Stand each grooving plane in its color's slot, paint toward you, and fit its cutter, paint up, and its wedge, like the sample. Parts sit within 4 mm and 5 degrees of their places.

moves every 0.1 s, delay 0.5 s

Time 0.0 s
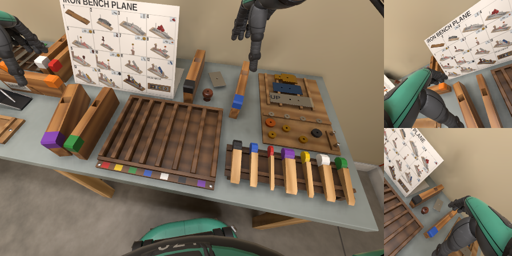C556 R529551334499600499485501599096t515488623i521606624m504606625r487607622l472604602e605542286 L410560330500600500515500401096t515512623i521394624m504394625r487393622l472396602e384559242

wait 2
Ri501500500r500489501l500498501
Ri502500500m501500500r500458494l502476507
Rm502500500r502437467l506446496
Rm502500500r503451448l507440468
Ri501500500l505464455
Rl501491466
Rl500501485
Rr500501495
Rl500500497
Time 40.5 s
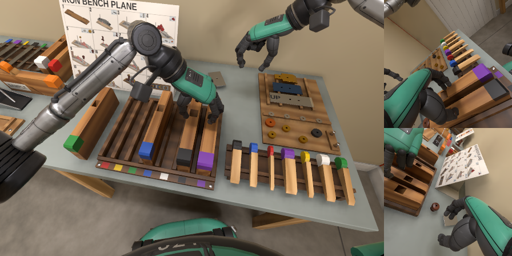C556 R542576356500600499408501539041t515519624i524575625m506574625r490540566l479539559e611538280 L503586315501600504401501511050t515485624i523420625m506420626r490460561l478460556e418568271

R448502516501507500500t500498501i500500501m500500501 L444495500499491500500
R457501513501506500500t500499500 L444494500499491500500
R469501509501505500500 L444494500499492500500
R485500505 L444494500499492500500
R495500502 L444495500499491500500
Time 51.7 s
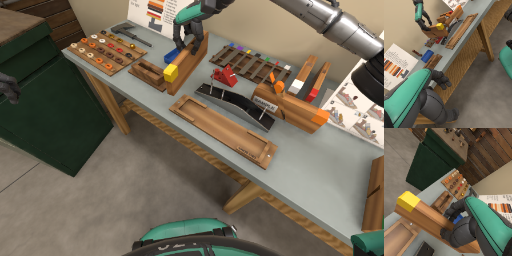C556 R498572362500600504409499541017t515531624i523563625m505563625r490543556l478541551e584539300 L386575313500600500412500452051t515486624i523421625m506420625r490460566l479461559e375545226

R510499442500485500500e523498479
R511500442501485499500t501525491i498486495e522497479
R511499442501485499500e521496478
R509500448500486500500e518496480
R507499460500489500500
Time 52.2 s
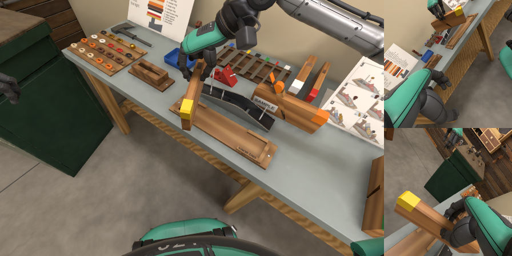C556 R504572333500600507401498516017t515531624i523563625m505563625r490543556l478541551e601540290 L386575314500600500412500452051t515486624i523421625m506420625r490460566l479461559e375545226

R504500475499493500500
R502499489
hold
hold
hold
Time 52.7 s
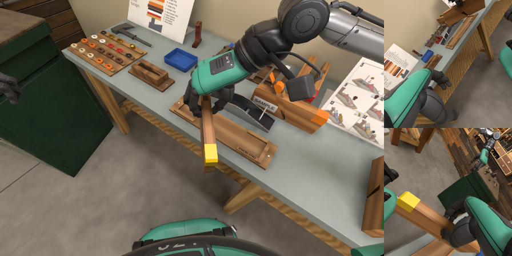C556 R509572305498600510400499491017t514530624i523563625m505563625r490543556l478541551e612539279 L386575314500600500412500452051t515486624i523421625m506420625r490460566l479461559e375545226

hold
B500500494
B500498484
B500497471
R501499500 B500496460
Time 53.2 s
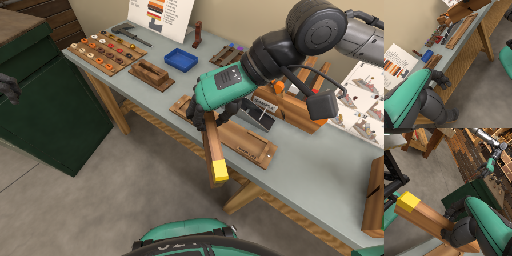C556 R511572299498600509401499485017t514530624i523563625m505563625r490543556l478541551e614538276 L386575314500600500412500452051t515486624i523421625m506420625r490460566l479461559e375545226

B499495449
B499493440
B499492432
B499492425
B499491419
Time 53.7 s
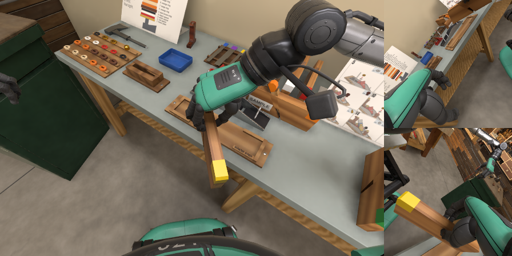C556 R511572299498600509401499485017t514530624i523563625m505563625r490543556l478541551e615538277 L386575314500600500412500452051t515486624i523421625m506420625r490460566l479461559e376545226

B499491416
B499491416
B499491417
B499491419
B499492423
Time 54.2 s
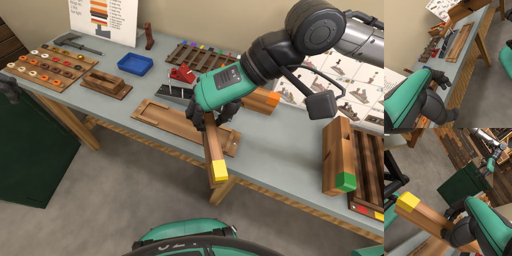C556 R511572299498600509401499485017t514530624i523563625m505563625r490543556l478541551e614538277 L386575314500600500412500452051t515486624i523421625m506420625r490460566l479461559e375545226

B499493430
B499493438
B499494448
B500495458
B500497470
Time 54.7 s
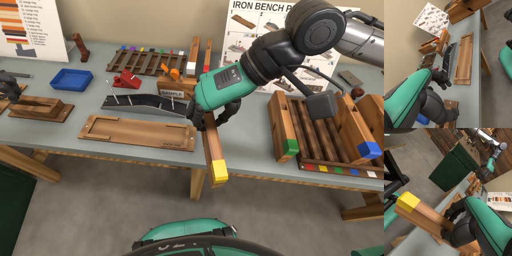C556 R511572299498600509401499485017t514530624i523563625m505563625r490543556l478541551e614538276 L386575314500600500412500452051t515486624i523421625m506420625r490460566l479461559e375545226

B500498482
B501498493
B505493499
B510483501
Rt501525490i499487496m501486494 B517472501
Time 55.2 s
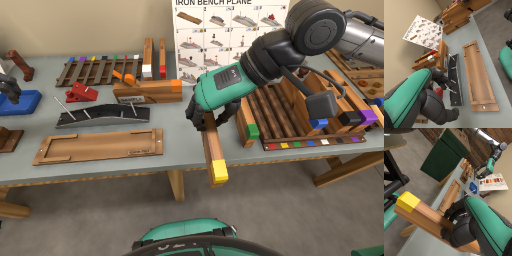C556 R511572299498600509401499485017t514530624i523563625m505563625r490543556l478541551e614538277 L386575314500600500412500452051t515486624i523421625m506420625r490460566l479461559e375545226

B523462501
B528454501
B532448501
Rt502524491i498489496m498487494 B535444501
B537441501
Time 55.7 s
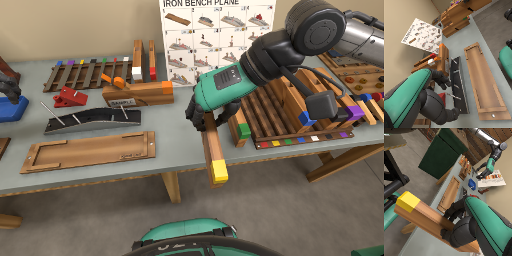C556 R511572299498600509401500485017t514530624i523563625m505563625r490543556l478541551e615538278 L387575314501600500412501452051t515486624i523421625m506420625r490460566l479461559e377545227

Rt502523492i498490496 B537440501
Rt503523492 B536441501
B534445500
Rt503525491i498489497 B530450500
Rt503526490i498488496m499486493 B526458500
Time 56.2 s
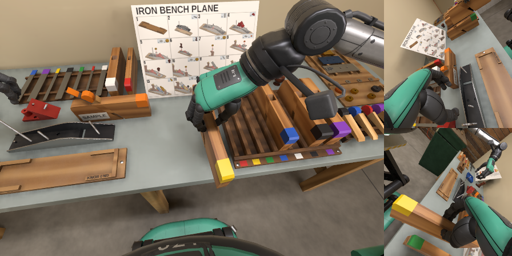C556 R511572299498600509401499485017t513530624i524562625m508563625r490543556l478541551e614538277 L386575314500600500412500452051t515486624i523421625m506420625r490460566l479461559e376545226

B520467501
Rt503525491 B515477501
Rm499487494 B508487500
hold
hold
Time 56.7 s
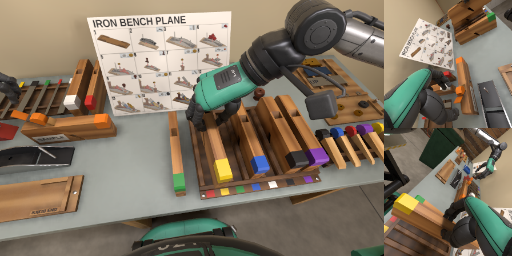C556 R510572299497600508401499485017t514530624i523562625m507563625r490543556l478541551e613538276 L386575313500600500412500452051t515486624i523421625m506420625r490460566l479461559e375545225

hold
hold
hold
R500508501
R498518500501500500500
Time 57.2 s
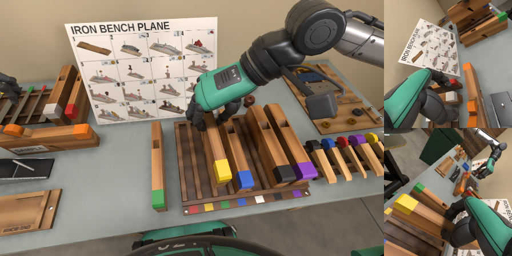C556 R510572299497600508401499485017t514530624i523562625m507563625r490543556l478541551e613538276 L386575313500600500412500452051t515486624i523421625m506420625r490460566l479461559e375545225

R497529500502499500500t504525491i499489496
R497533500
R498531500502499501500
R498523500
R499512500
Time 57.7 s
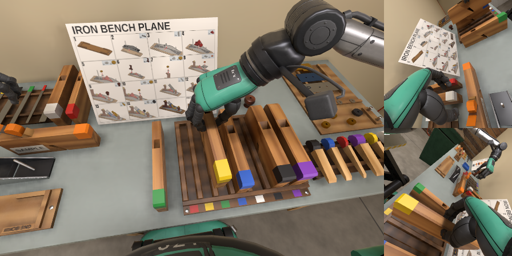C556 R510573299498600509401499485017t514530624i523562625m507563625r490543556l478541551e614538276 L386575314500600500412500452051t515486624i523421625m506420625r490460566l479461559e375545225

hold
hold
hold
R500500500500501500500
R499501500
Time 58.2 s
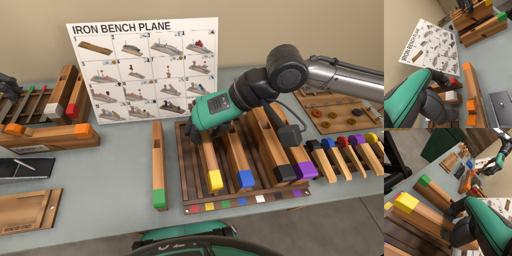C556 R509588299497599511401499484017t515530624i524562625m507563625r490543556l478541551e614543275 L386575314500600500412500452051t515486624i523421625m506420625r490460566l479461559e375545226

R499501500499502500500
R499501500499502500500
R499501500500502500500
R498501500500502500500
R499501500
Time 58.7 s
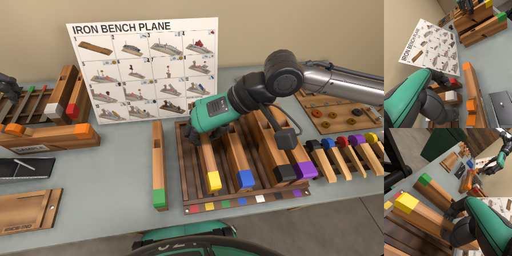C556 R509590300497599511401499484017t515530624i524562625m507563625r490543556l478541551e614544275 L386575314500600500412500452051t515486624i523421625m506420625r490460566l479461559e375545226

R500501500
R500502499t504525491
R500503499
R500507499
R500510500
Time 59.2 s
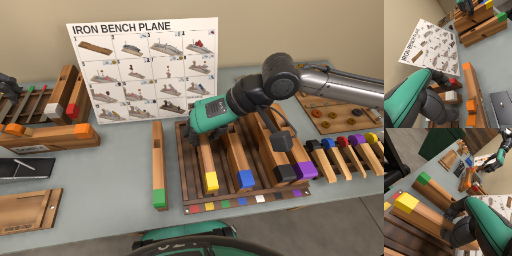C556 R508591300497599510401499488017t515530624i524562625m507563625r490543556l478541551e613545275 L386575314500600500412500452051t515486624i523421625m506420625r490460566l479461559e375545226

R500509499
R500505498
R501502496
R501501495499500500500
R500503499497500500500
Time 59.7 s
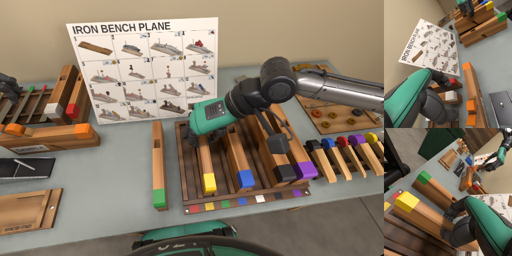C556 R508593300497599510401499488017t515530624i524562625m507563625r490543556l478541551e613545275 L386575314500600500412500452051t515486624i523421625m506420625r490460566l479461559e375545226

R499505503495500500500
R499507505494500499500
R499506504495500499500
R500503503
R500500500499500500500
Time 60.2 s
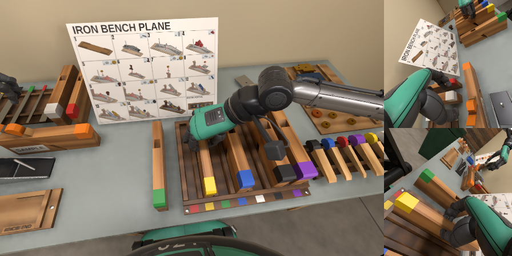C556 R508596299497599510401499488017t515530624i524562625m507563625r490543556l478541551e614546274 L386575314500600500412500452051t515486624i523421625m506420625r490460566l479461559e375545226

R500500500t504526490m498486494
hold
hold
R500501500t502514496i499494498m500493497
Rt501500500i500499500m501500500
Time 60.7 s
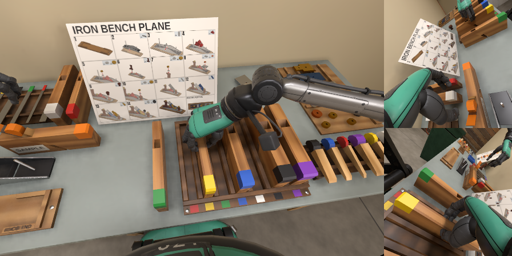C556 R508599300498600502401498488017t515530624i524562625m507562625r490543556l478541551e611548276 L386575314500600500412500452051t515486624i523421625m506420625r490460566l479461559e375545226

Rt500499500i500501500m501501500
Rt500499500i500502500m500502500
R501501500t500499500i500502500m500502500
Rt500499500i500502500m500502500
R500495500
R500486500r500499501l500500501
R500479500t500497500i500504500m500504500r500498504l500500503
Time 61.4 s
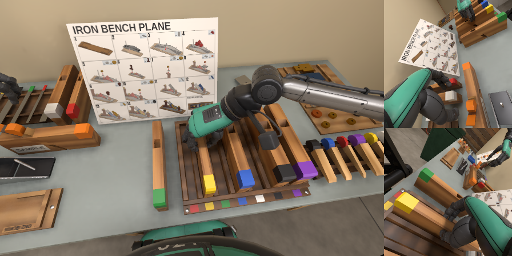C556 R508599300498600502401498488021t515528624i524563625m507564625r490543556l478541551e611548277 L386575314500600500412500452051t515486624i523421625m506420625r490460566l479461559e375545226

R500477500r500499503l500499503e501490503
R495479498t500495500i500505500m499505500r500499506l501498505
R486482496l500499503
R472487493499499499500i500503500l500500503
R459494490m500501500r500500502l500500502
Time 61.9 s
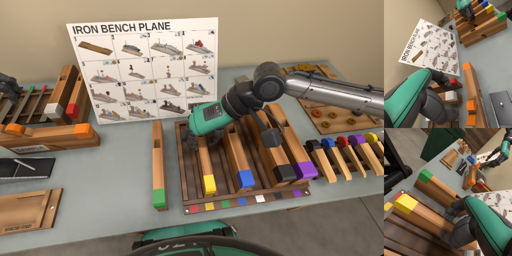C556 R508596300498600502401498488024t515527624i524566625m507566625r490542557l478541552e612548277 L386575314500600500412500452051t515486624i523421625m506420625r490460566l479461559e375545226

R450500487499499499500t500499500m500501500r500500502
R447503486499498500500i500501500e453511532
R455506488r500499501l501500501
R470511492500499500500r500499501
R486511495
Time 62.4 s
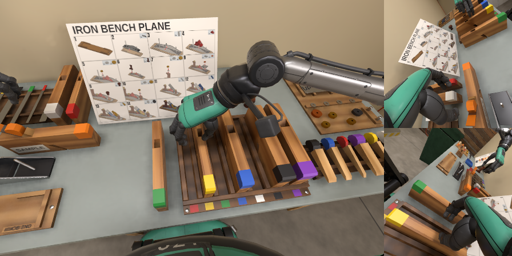C556 R501587298499600501401499487035t515522624i524572625m506572625r490541563l478540557e608546282 L386575314500600500412500452051t515486624i523421625m506420625r490460566l479461559e375545226

R496507498
hold
hold
hold
R499509500
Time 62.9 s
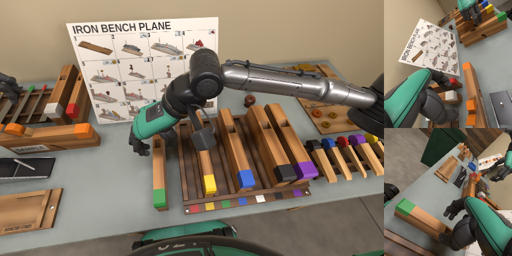C556 R480591292500600499401500485037t514521624i524573625m506573625r490540566l479540559e588551295 L386575314500600500412500452051t515486624i523421625m506420625r490460566l479461559e376545226

R499519500
R499524500
R500521500
R500513500
hold
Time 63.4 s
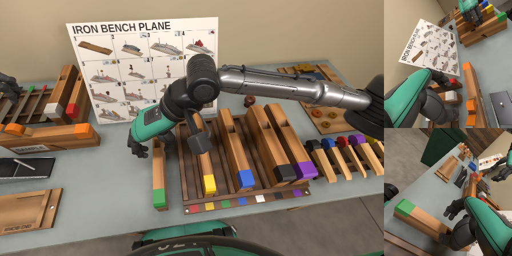C556 R479592292500600500401500485037t514521624i524573625m506573625r490540566l479540559e587553295 L386575314500600500412500452051t515486624i523421625m506420625r490460566l479461559e375545226

hold
Rt501502500i500497500m500497500
Rt501508500i500492500m500492500
Rt501502500i500499500m500499500
Rt501511498i499495499m500495498r500500499l500500499
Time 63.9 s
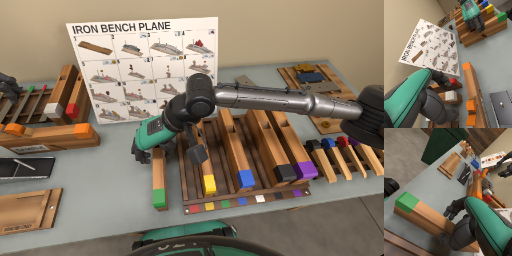C556 R479601292500600500401500485037t514521624i524573625m506573625r490540566l479540559e586557294 L386575314500600500412500452051t515486624i523421625m506420625r490460566l479461559e375545226

Rt500502500i500496500m500495500r500500501l500499500
Rt499497500m500496500r500500501
Rt500503500i500499500m500500499
Rt501517496i499496499m500496498r500500498l500501498
Rt502526492i498490497m500490496r500500497l501500497
Rt502525490i498487495m499488495r500500497l501500497
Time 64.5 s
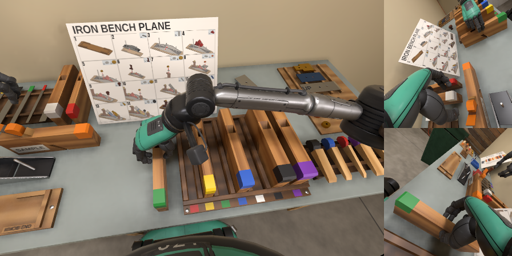C556 R479601292500600500401500485027t516527624i524569625m506568625r490540566l479540559e587557294 L386575314500600500412500452051t515486624i523421625m506420625r490460566l479461559e375545226

Rt502526491i498484495m499485495r500500497l501501498
Rm499485494r500500497l500500498
Rm500486495r500500497l500500498
Rt503527490i499487496r500500497l500500498
hold
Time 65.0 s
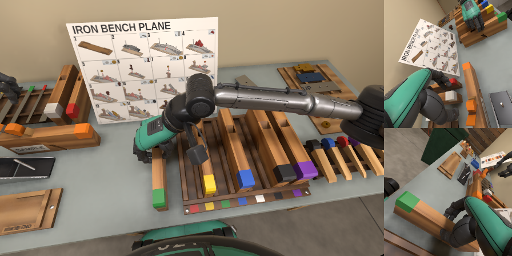C556 R479601292500600500401500485021t515530624i523566625m506566625r490540564l479539557e587557294 L386575314500600500412500452051t515486624i523421625m506420625r490460566l479461559e375545226

Rr500501497l500501498
R500493500
R500481499
R500465500r499501499l500501499
R500449500
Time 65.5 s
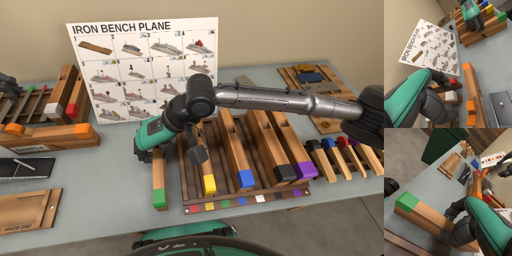C556 R479601292500600500401500485020t515529624i523564625m506564625r491540560l479540554e587557294 L386575314500600500412500452051t515486624i523421625m506420625r490460566l479461559e375545226

R503442500e498474510
R509442501501500500500r500502499e503472507
R523456504
R541475508502500500500
R555492511503500500500
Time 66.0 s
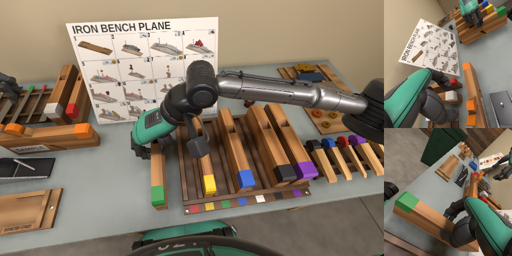C556 R479592292500600500401500485020t515529624i524564625m507564625r490541557l478541552e586554295 L386575314500600500412500452051t515486624i523421625m506420625r490460566l479461559e375545226

R560498512504500500500
R559501512503500500500
R558503512503500499500
R548514510503500499500
R530530506
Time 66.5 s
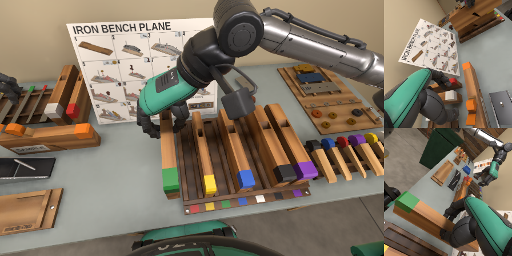C556 R491572295499600503401500485020t515529624i524564625m507564625r490543556l478541551e593544294 L386575314500600500412500452051t515486624i523421625m506420625r490460566l479461559e376545226

R514539503
R505536501
R501524501
R500511499
hold
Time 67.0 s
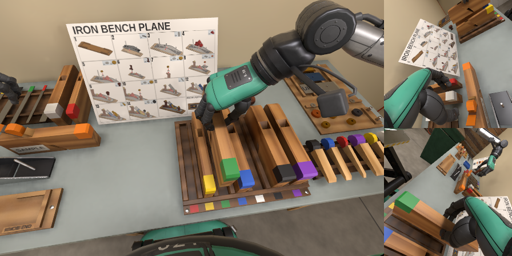C556 R517575301499600509401500485020t515529624i524564625m507564625r490543556l478541551e616539273 L386575314500600500412500452051t515486624i523421625m506420625r490460566l479461559e375545226

hold
hold
R500501499502500501500
R500503499503500501500
R500506499502500501500
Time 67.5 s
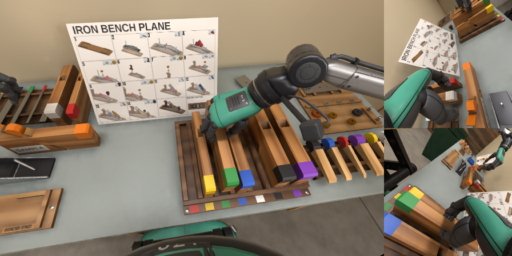C556 R519588301499600509401501485020t515529624i524564625m507564625r490543556l478541551e619541268 L386575314500600500412500452051t515486624i523421625m506420625r490460566l479461559e375545226

R500508499
R500510500
R500511500
R500509499
R500506498e501498500
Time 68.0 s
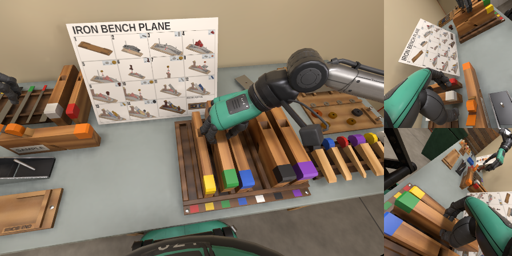C556 R519590301498599511401500485020t515529624i524564625m507564625r490543556l478541551e619541267 L386575314500600500412500452051t515486624i523421625m506420625r490460566l479461559e375545226

R500502496
R500500496
R500502498497500500500
R500505503494500499500
R499507505494500499500
